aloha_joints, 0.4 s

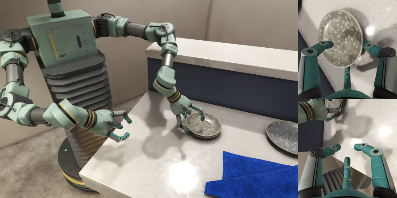R joints 66 14 -51 65 -114 93 -81, 602 38 125, -5 75 -66, 2 -66 -75, 40, tips 0 -28 147, 24 14 147, -24 14 147. L joints 92 34 -116 79 -143 84 -38, 653 343 34, 35 41 -84, 38 -89 -27, 80, tips 0 48 146, 41 -24 147, -42 -24 146. Torso joints 309. Camera 1131 -164 653, -70 42 -58, 53 85 -3
[1.597, 0.592, -2.026, 1.377, -2.493, 1.464, -0.671, 0.56, 0.000, 0.048, 0.146, 0.041, -0.024, 0.147, -0.042, -0.024, 0.146, 1.147, 0.251, -0.889, 1.137, -1.994, 1.615, -1.419, 0.28, 0.000, -0.028, 0.147, 0.024, 0.014, 0.147, -0.024, 0.014, 0.147, 0.309]

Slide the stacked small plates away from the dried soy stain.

[1.677, 0.603, -2.038, 1.473, -2.487, 1.542, -0.668, 0.54, 0.000, 0.047, 0.146, 0.041, -0.024, 0.147, -0.040, -0.024, 0.146, 1.147, 0.251, -0.889, 1.139, -1.994, 1.615, -1.418, 0.28, 0.000, -0.027, 0.146, 0.024, 0.014, 0.147, -0.024, 0.014, 0.147, 0.309]
